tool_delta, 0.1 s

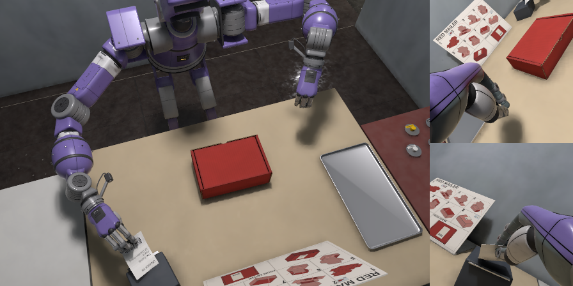R -256 949 247, 56 70 -44, 38 -69 -62, 0, tips 14 44 123, 21 53 125, 4 60 124, -12 60 121. L 277 917 716, 0 100 0, 22 0 97, 0, tips 14 -41 124, 21 -51 126, 4 -49 125, -12 -51 122. Base. Camera 1889, -2 86 52, 100 2 0

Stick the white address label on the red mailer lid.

R510519463502501500500t503509497i499492497m500498499r500500500 L500500500t501497499i500503499m500501500r500499500 B500500500
